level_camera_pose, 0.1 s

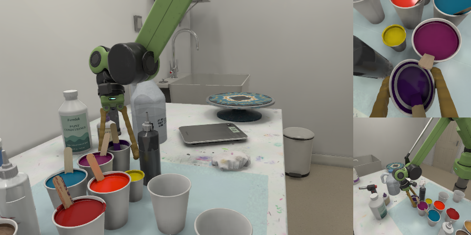R -156 279 601, 12 89 -44, -96 0 -27, 70. Camera 340, -1 29 96, 100 3 0
R461570400512589456404500473070

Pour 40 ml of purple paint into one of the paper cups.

R461570400513589456404500473063
